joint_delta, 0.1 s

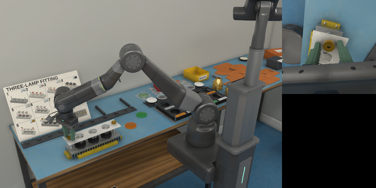R joints -64 57 57 -1 67 135, 403 547 111, 1 -2 -100, 94 33 0, 36. Torso joints 469. Base. Camera -808 946 975, 74 -50 -46, -56 -83 -1

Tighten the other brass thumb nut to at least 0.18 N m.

R504498501513494221500 B500500500
